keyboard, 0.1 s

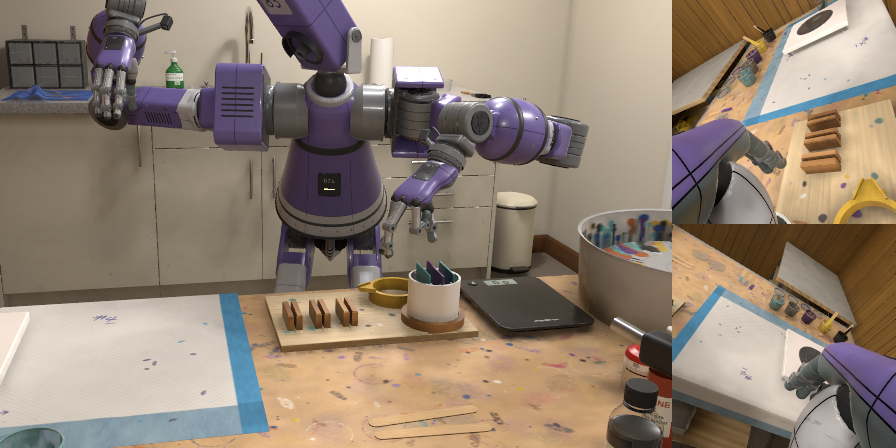R -404 184 1388, 0 100 0, -2 0 -100, 96, tips 15 -12 123, 21 106 124, 4 106 125, -13 107 122. L 130 363 1140, -2 100 -1, 72 2 69, 96, tips 15 12 123, 23 -102 126, 7 -106 125, -10 -40 66. Base. Camera 1250, 1 28 96, 100 -2 0

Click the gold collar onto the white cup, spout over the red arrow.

L> a2 w5 q4
